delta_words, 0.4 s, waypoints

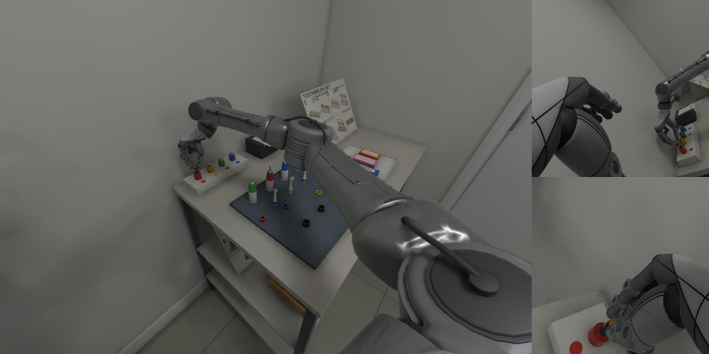R -266 448 668, -1 100 -1, -100 -1 8, 5, tips 17 38 134, 26 60 136, 7 60 135, -11 47 60. L -459 180 221, 21 75 63, -29 66 -70, 104, tips 9 10 133, 25 -112 135, 6 -113 135, -11 -113 131. Base. Head -32 37. Camera 549, 0 61 80, 100 0 0

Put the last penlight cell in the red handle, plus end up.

R right 3 down 10 tipleft 3 close 5t498510497i498492497m500497499r500499500 L right 0 tipaway 0t500500500i500500500m500500500 B500500501 E504500
